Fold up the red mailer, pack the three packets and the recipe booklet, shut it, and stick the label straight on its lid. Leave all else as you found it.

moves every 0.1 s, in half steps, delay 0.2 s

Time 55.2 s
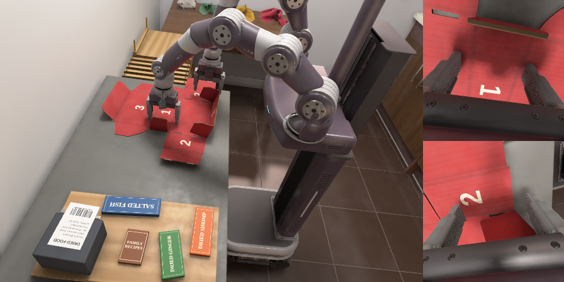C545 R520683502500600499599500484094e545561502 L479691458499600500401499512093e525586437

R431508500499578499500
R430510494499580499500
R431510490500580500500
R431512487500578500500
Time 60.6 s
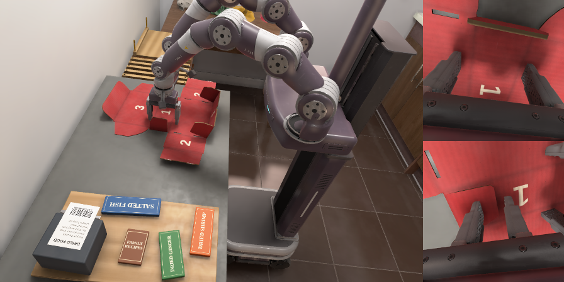C545 R481689481497597478487478403033e527580498 L479691458499600500401499512093e525587437

R498454517513500498500
R503454530515500498524
R509478538
R518502540504500498500
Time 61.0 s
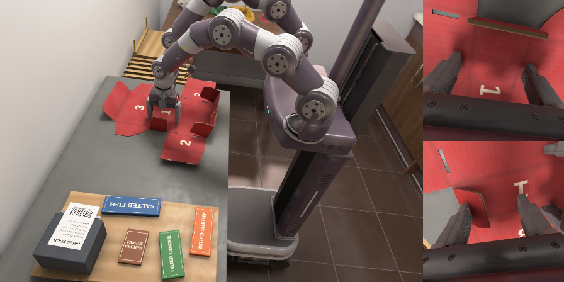C545 R481682484498599485487485402085e529576497 L479691458499600500401499512093e525586437

R548512524506498500500
R577512501508500499500 L501520499
R579510474510500498500 L501504499
R561512452510500498500 L501484496
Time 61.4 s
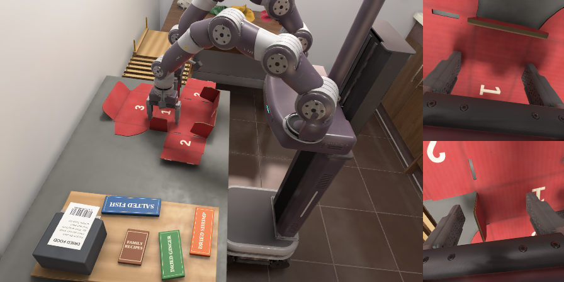C545 R489682490498599490488490401094e532572499 L479691458499600500401499512093e525586437

R536516433510500498500 L500466484
R525516421510500498500 L500456473
R547516429510500498500 L501456466
R568516451510500498500 L499460462
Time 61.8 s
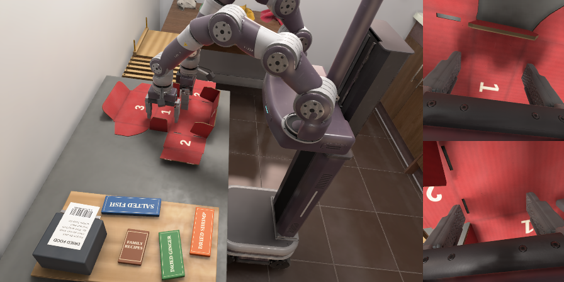C545 R500686479500600497487497401094e537569490 L478687456500600500401500512094e526583436

R551518476 L499474456
R519518493 L497486455
R503516500 L496496462
R500512500500500500500 L497500470
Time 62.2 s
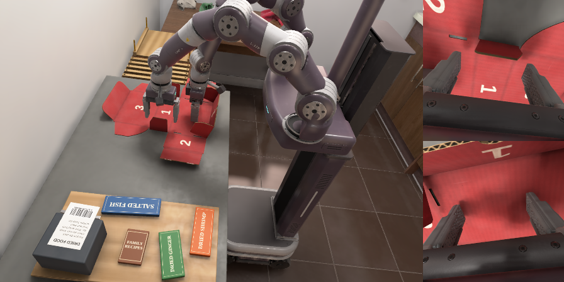C545 R510690470501600503487503401094e540570480 L478680447500600500401500512094e528577430

R501512501
R501516501 L501498496
R501520501
R501524501
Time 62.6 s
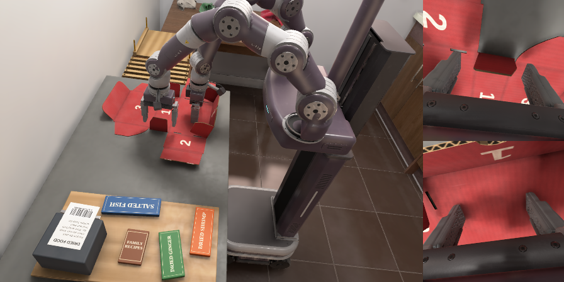C545 R510691470500600502487502401093e539571480 L477679442500600500401500512094e527576427

R501524501
hold
hold
R501524501 L501518501
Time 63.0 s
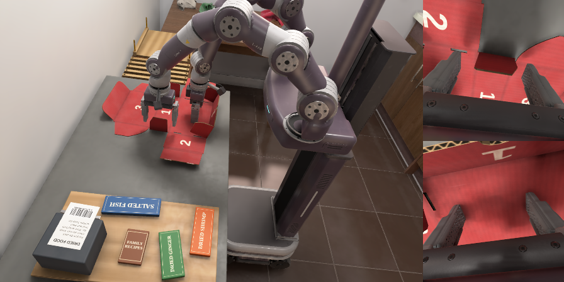C545 R510691470500600500487500401093e538571480 L477679442500600500401500512094e527576427

R501526501 L506530502
L511520499
L515500498
L520486496
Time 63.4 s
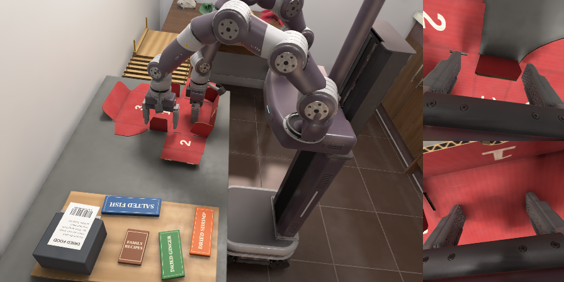C545 R510691470500600500487500401093e538571480 L478683442500600500401500512094e526578427

L521480494
L527478494500500494500
L529478494498500490500
L535480494498500487500
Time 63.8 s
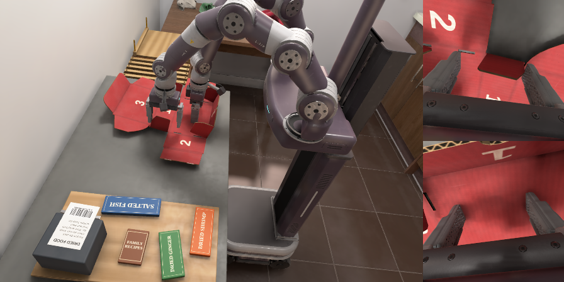C545 R510691470500600500487500401093e538571480 L482680442498600500401498512094e529574427

L539484492499500486500
L542486492499500486500
L545490492499500486500
L545496492498500485500
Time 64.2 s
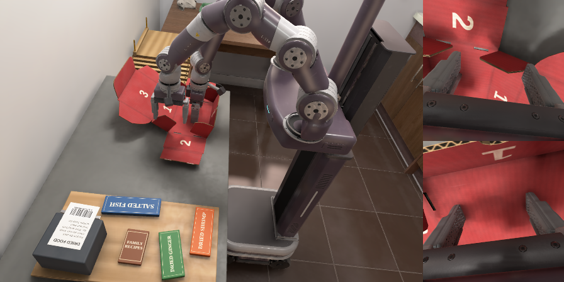C545 R510691470500600500487500401093e538571480 L487674441503600500401503512094e532569426

L542500492498500485500
L531506492499500486500
hold
hold
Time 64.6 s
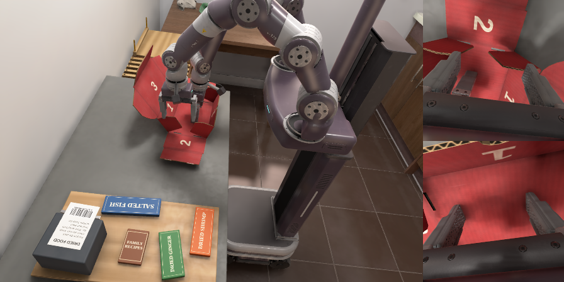C545 R510691470499600500487500401093e538572480 L495671440508600499401508512094e536565426

L504512496498500493500
hold
hold
L511510496499500492500
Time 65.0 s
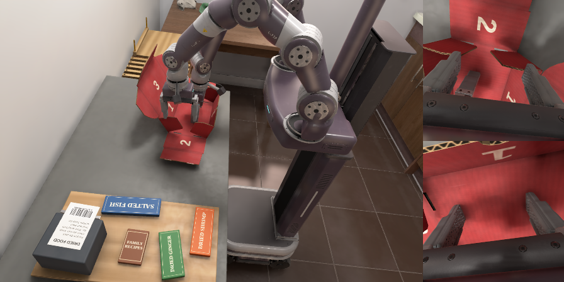C545 R510691470499600500487500401093e538572480 L495671440509600499401509513094e536565426

L518508497498500490500
L524510497498500490500
L527512494
L528516493
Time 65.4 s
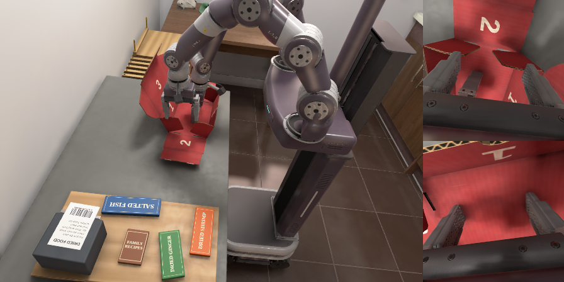C545 R510691470499600500487500401093e538572480 L497671440511599498401511512094e536564426

L527520494500500497500
L521522494501500501500
L515522495503500505500
L505522497500500506500
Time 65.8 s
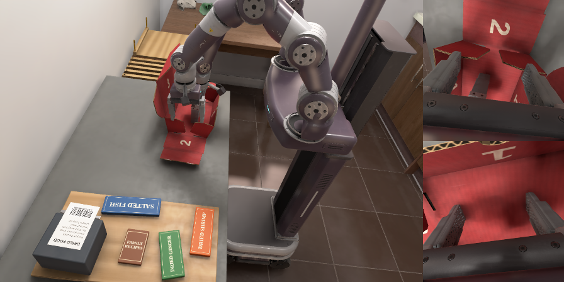C545 R510691470499600500487500401093e538572480 L502672440509600498401509512093e538563426

L497520497500500503492
L493522499500502503500
L493522499502500504491
L493524499500500503500
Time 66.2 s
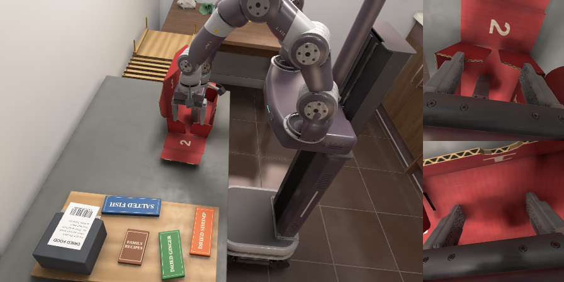C545 R510691470499600500487500401093e538572480 L503673440503600500401503513085e541561425

L494522498501500501497
hold
hold
hold
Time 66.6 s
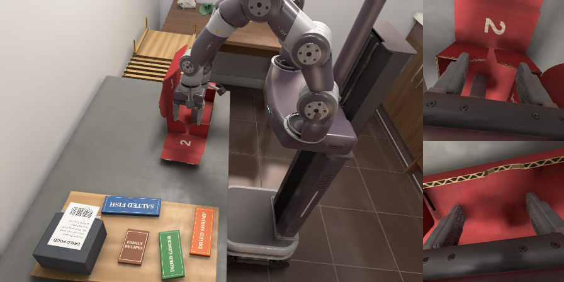C545 R510691470499600500487500401093e538572480 L501674440498600500401498513072e541561425

R501508501 L500520497498500496492
R501484501 L500522497
R501442501
R497406503503500500480
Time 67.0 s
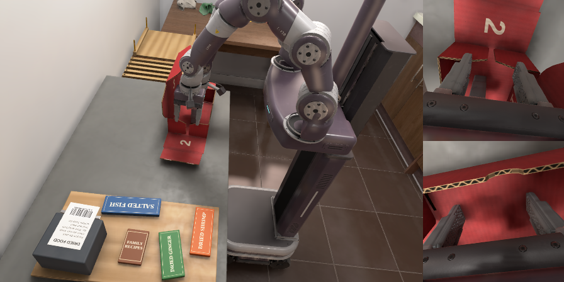C545 R510691470500600501487501401094e538572480 L501674440498600500401498513063e541561426

R498402520
R501418541501500499474
R501452571499500499500
R500484594496500499482
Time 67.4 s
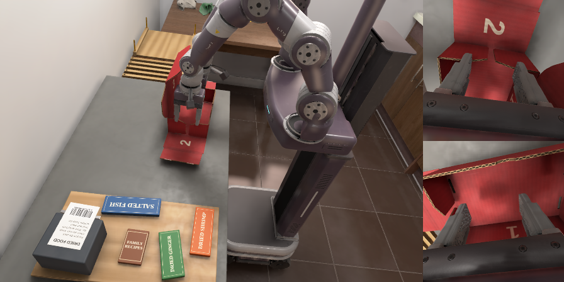C545 R511673472500600502487502401059e547560484 L501674440498600500401498513063e541561426

R502498603487500499500
R502502603480500501482
R505504603479500503500
R503506602479500503493
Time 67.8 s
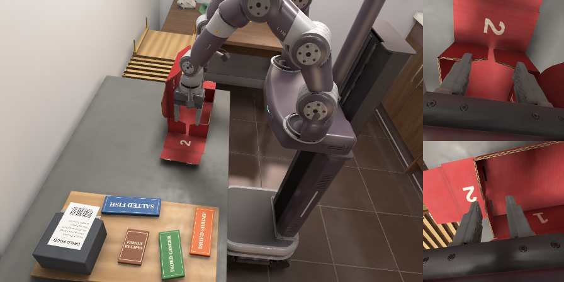C545 R511669492500600495487495401023e551555496 L501674440498600500401498513063e541561426

R505518597479500503500
R504532595479500503500
R507546592479500503500
R508554587478500504500
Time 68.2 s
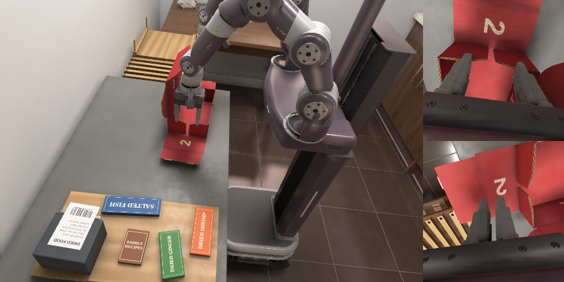C545 R513671514498598478488478403013e551556513 L501674440498600500401498513063e541561426

R508562579478500504500
R507566570480500504500
R504564544487500502500
R501554517
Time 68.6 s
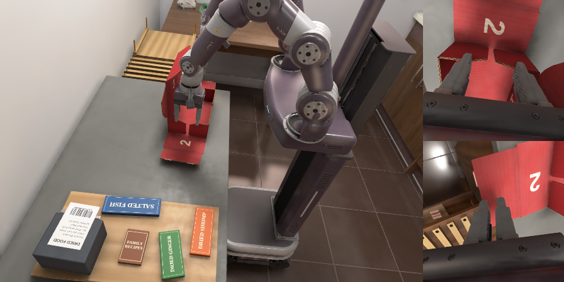C545 R515683532496592462489461408013e547568533 L501674440498600500401498513063e541561426

R499532504
R497510500501502501500
R499502499
hold
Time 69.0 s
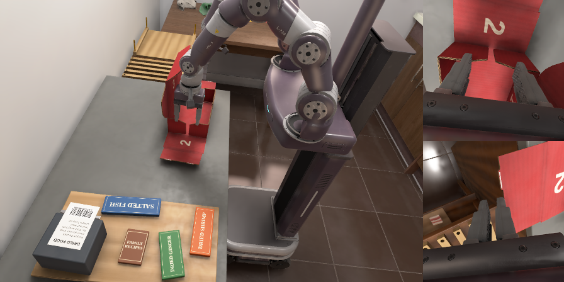C545 R515693536495591458489458410013e544579541 L501674440498600500401498513063e541561426

hold
hold
R497500497
hold
R497500497
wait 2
R492518501
R486532501
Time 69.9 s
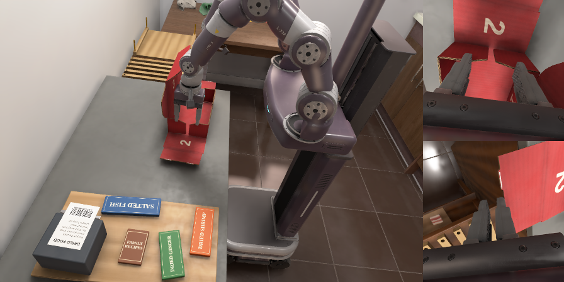C545 R515693536495591458488458410013e544579541 L501674440498600500401498513063e541561426

R487524491
R493504481
R496486483
R498470490
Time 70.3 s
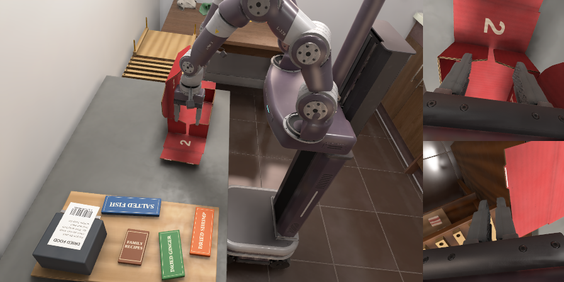C545 R513697536495591458488458410013e542583542 L501674440498600500401498513063e541561426

R498448487
R494430479
R494416468501498499500
R492412461504498498507
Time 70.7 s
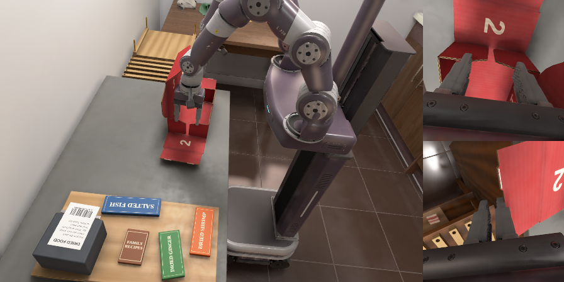C545 R513691533494591458488458410012e543577539 L501674440498600500401498513063e541561426

R493420456506500500500
R493432454507500498526
R493446451508500497500
R491458447508500497530
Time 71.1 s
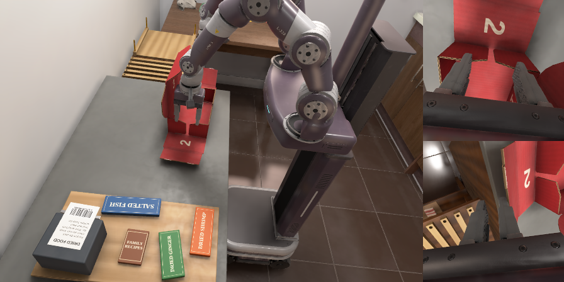C545 R512673526495592461489461409019e549563529 L501674440498600500401498512063e541561426

R491472447508500499500
R490484445508500499520
R489496434507500498500
R488506426507498498500
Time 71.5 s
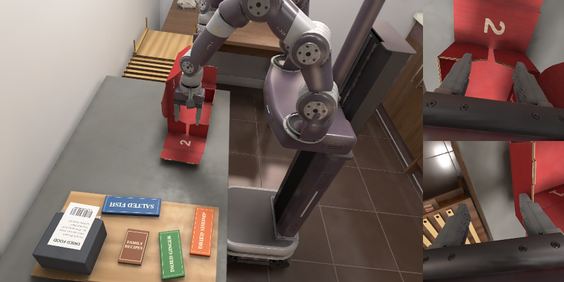C545 R511664515496595468488468406075e554555518 L501674440498600500401498513063e541561426

R489520431507498498500
R489532443504500498500e473512470
R492540461e469518481
R494542476500500500500e471524488
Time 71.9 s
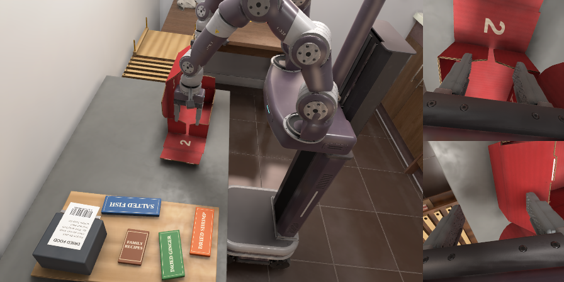C545 R509665501497596474488473404094e552554509 L501674440498600500401498513063e541561426

R498542487503498500500e477522493
R498536496e480520496
R499524499e487512499
R497510500501500499500e496504499
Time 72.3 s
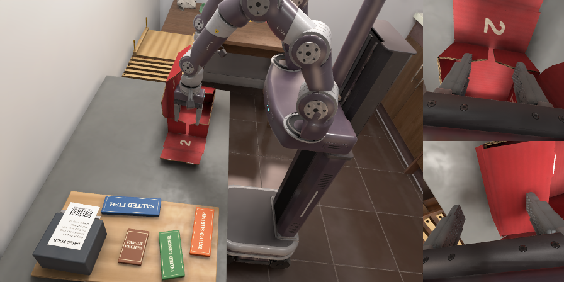C545 R508673495497597475488475404094e546559506 L501674440498600500401498513063e541561426

Re499500499
hold
R497502497500500500500
R498500487490502502500
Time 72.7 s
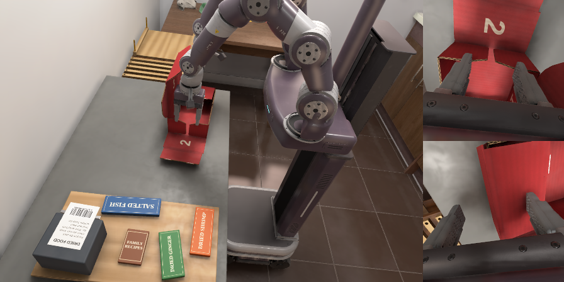C545 R508676495497597476488475404094e545560506 L501674440498600500401498513063e541561426

R499500477479502503494
R497500476482500503500
R494502479492500501494
R496510486510500498500
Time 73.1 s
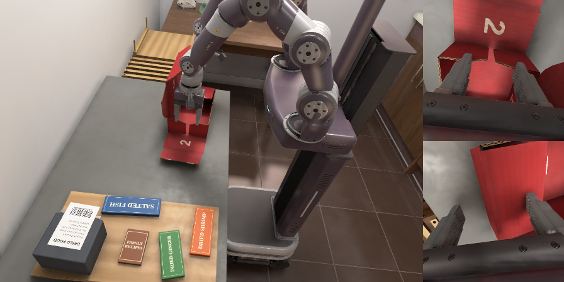C545 R508676492496595468488468406089e545561507 L501674440498600500401498513063e541561426

R498518496527500494494
R499522501534500495500
R497524503534500495494
R499526504530500497500
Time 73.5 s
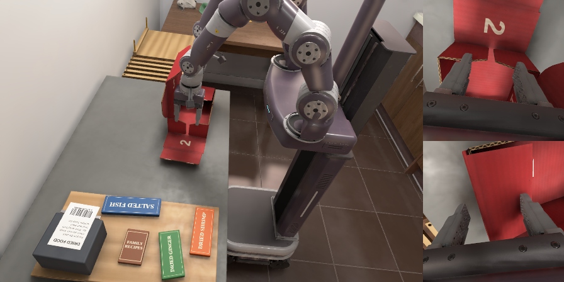C545 R508678490497596473487473405077e544562504 L501674440498600500401498513063e541561426

R498526506525500498494
R499522507521500497500
R498518509517500496494
R499514510514500496500
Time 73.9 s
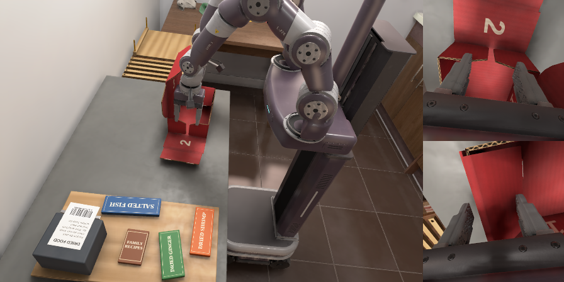C545 R508683491499600494487494401065e540564497 L501674440498600500401498513063e541561426

R499508513513500498494
R499506513511500499500
R499506513510500501494
R498506509506500500500
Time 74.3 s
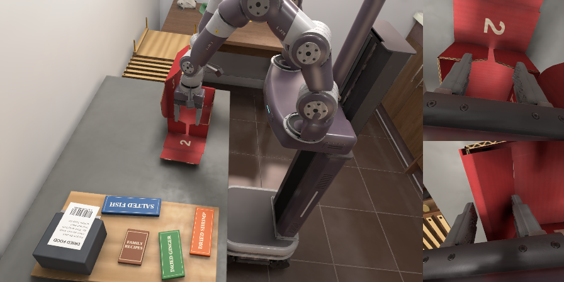C545 R508686493501600505487505401053e538566494 L501674440498600500401498513063e541561426

R499504504504500498494
hold
R500504506501500499494
hold
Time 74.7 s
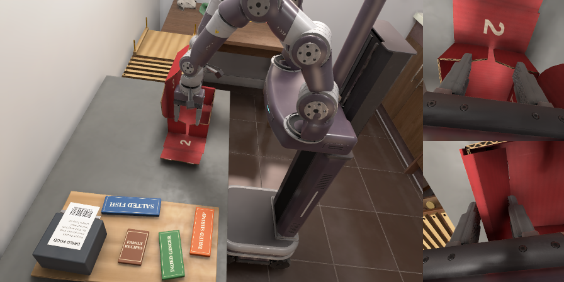C545 R508686493501600509487509401043e538567493 L501674440498600500401498513064e541561426

R501504508501500499494
hold
R502504510501500499494
hold
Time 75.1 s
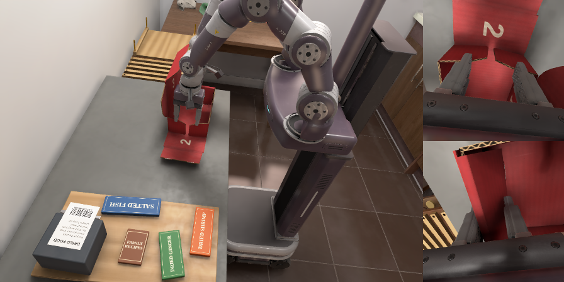C545 R508686493500600509487509401033e538567493 L501674440498600500401498513063e541561426

R502504510504502498494
hold
R502504510507500498494
hold
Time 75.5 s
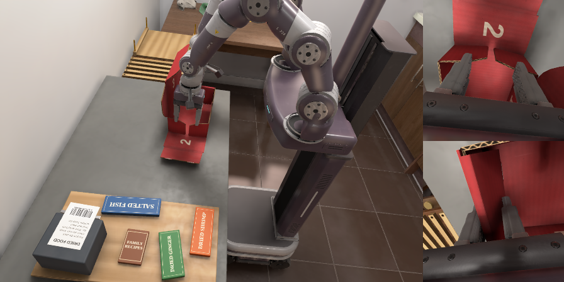C545 R508686493500600507487507401027e538566494 L501674440498600500401498513063e541561426

hold
R502504507508502497494
hold
R502504507510500498500
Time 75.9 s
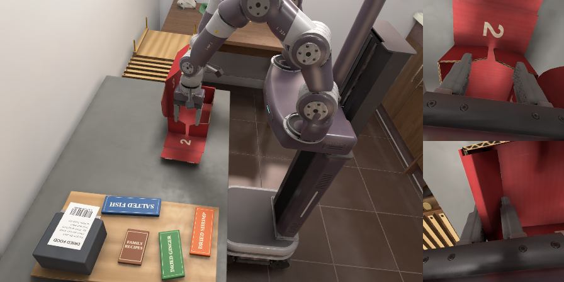C545 R508686493500600506488506401025e538566494 L501674440498600500401498513063e541561426

hold
R502504507510500498494
hold
hold
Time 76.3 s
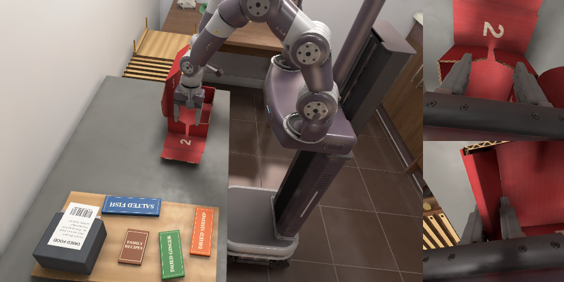C545 R508686494500600506487506401023e538566495 L501674440498600500401498513063e541561426

R503506500497502497492
R503506497487502499500
R500506503507500498493
R501506508530500497500
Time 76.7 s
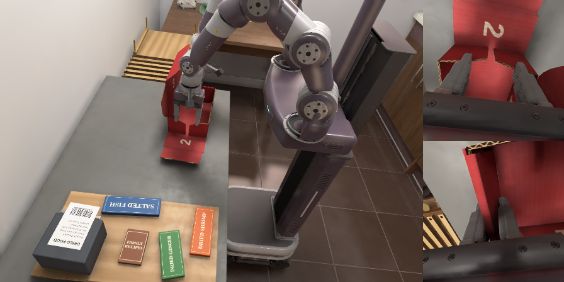C545 R508686494500600501487501401016e538566496 L501674440498600500401498513064e541561426

R499506507527500497500
R499506501515500498494
hold
hold
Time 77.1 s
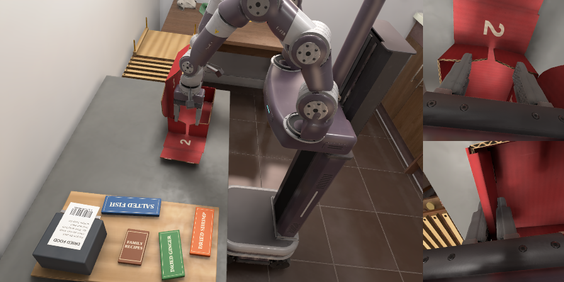C545 R509686495501600508487508401015e538566494 L501674440498600500401498513064e541561426

R495506503512498511509
R492506506513496525500
R490506505513496533500
R490506505513494533500
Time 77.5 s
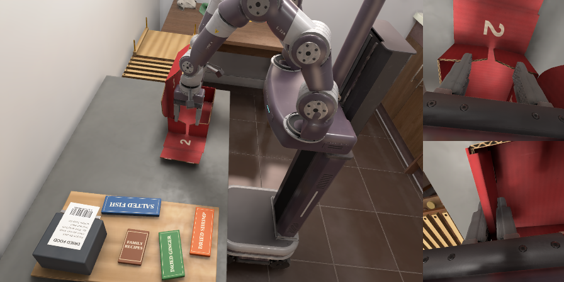C545 R508686495498600509487508401015e538566494 L501674440498600500401498513064e541561426

R490506505513496533500
R490508505514496536500
R490508505509496535509e599554505 Le488512505
R493510505509496532500e583554506 Le488512505
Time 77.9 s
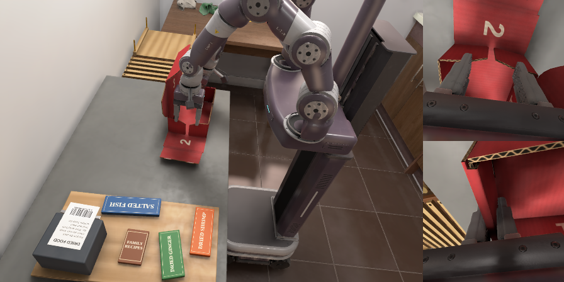C545 R507686495475596511487508401016e550568494 L501674440498600500401498513063e541561426

R495514503506498521500e550540504 Le488512505
R499518501503498508500e516526500 Le486512504
R500522503503500503500e497518497 Le486510504
R500524503e488514495
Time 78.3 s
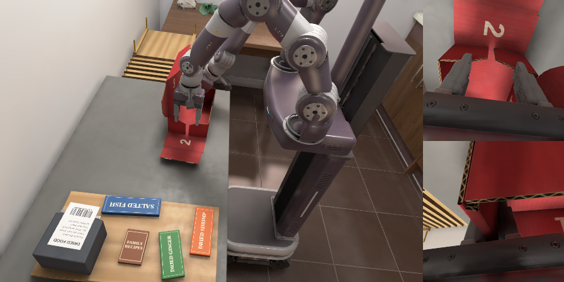C545 R505687495454588514487509401017e567578495 L501674440498600500401498513063e541561426

R500524503504500498509
R500526503
R499526501
R499526501e497522497
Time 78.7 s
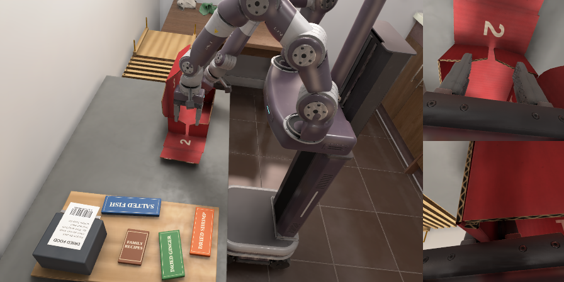C545 R505689495454587514487508401017e565579495 L501674440498600500401498513063e540561426

Re496522496
hold
R497518503
R497512503
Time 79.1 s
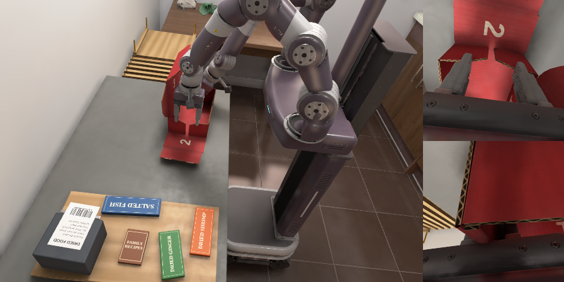C545 R506690495454588514487508401017e564578495 L501674440498600500401498513063e540560426

R499510501
Re500510497
hold
hold
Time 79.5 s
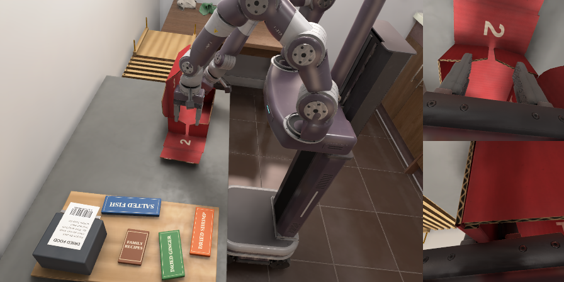C545 R506689495455588514487509401017e564578495 L501674440498600500401498513063e540560426

R499504501504498504510
R500498500504500501500e497496495 Le499520499
R503494500504500490500e467476489 Le499520499
R503490500504502477500
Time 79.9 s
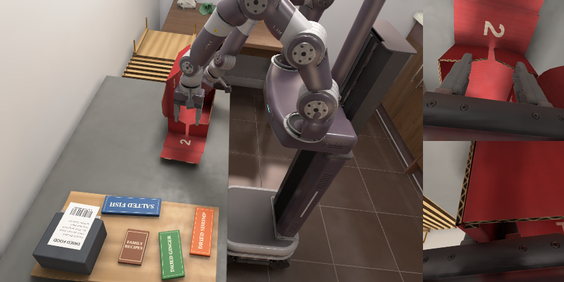C545 R506689495455588514487509401017e563577494 L501674440498600500401498513063e540560426

R503490503502504470500
R504492501499504467500
R504492501497504470500 L501518499
R503494500496502475500
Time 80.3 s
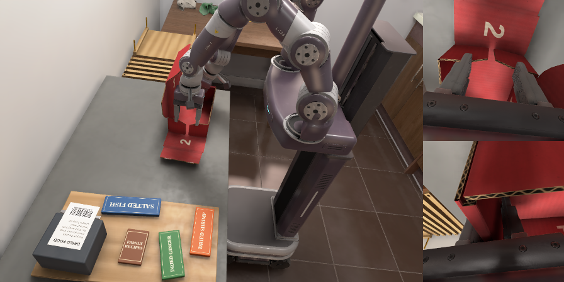C545 R507687495468594515487512402027e551569492 L501674440498600500401498513063e541561426

R504494498494502476500 L501516496
R504494498491504476500 L500502497
R504492498490504475500 L500488497
R504494493488502481491 L499480483500500497497
